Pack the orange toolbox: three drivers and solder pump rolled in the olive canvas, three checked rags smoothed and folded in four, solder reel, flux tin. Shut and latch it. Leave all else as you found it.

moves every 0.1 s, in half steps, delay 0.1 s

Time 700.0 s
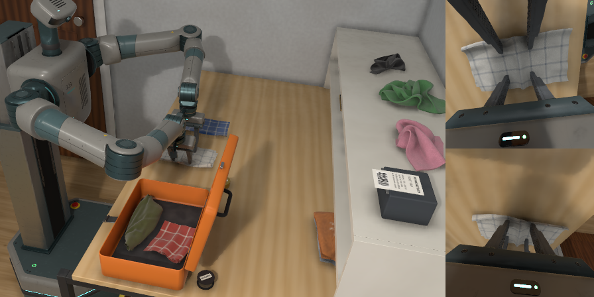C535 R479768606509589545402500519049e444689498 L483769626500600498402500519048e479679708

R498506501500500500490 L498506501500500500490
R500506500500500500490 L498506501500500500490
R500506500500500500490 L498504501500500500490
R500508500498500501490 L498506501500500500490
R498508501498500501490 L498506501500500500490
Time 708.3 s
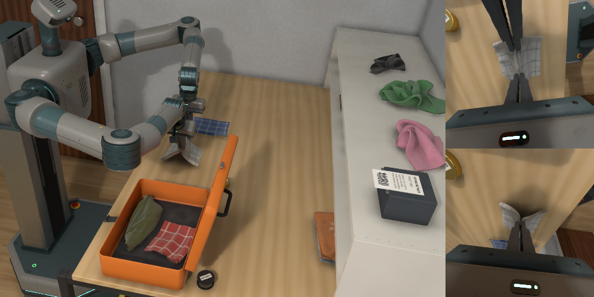C535 R479748606509589545402501519005e442677497 L483749626500600498402500519004e476667711

R496438493 L499438494e494466494
R498436488 L499438489
R498436479 L499436480
R497434470 L496434472
R497434465 L496432468
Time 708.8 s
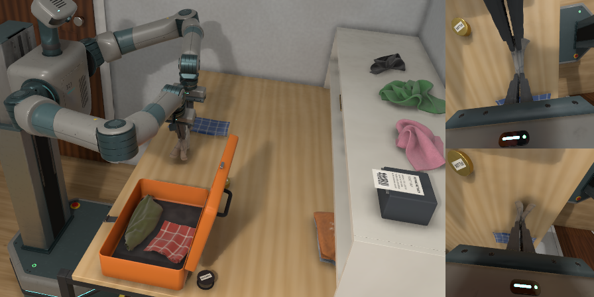C535 R479734603509589545402501519005e439670495 L483735623500600498402500519004e475660708

R497434461 L498434462
R496436459 L499438460
R496442454 L496442454e501466452
R496452446 L495452448e502468444
R495462439 L493460440e504474439
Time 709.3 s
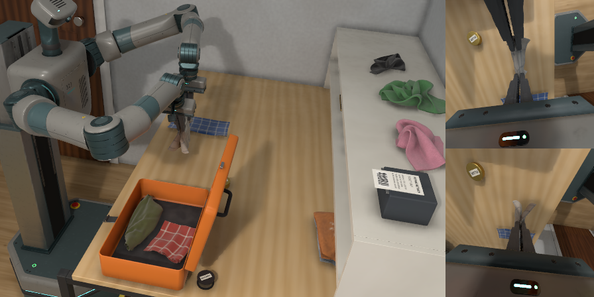C535 R479722595510589545402501519005e433665488 L483723615499600498402500519004e475652699

R491470432 L492470434e505482434
R493472431 L493474431e506486431
R493476431 L494478433e504488432
R493478440 L493480440e504490439
R493484454 L494484455e502494453
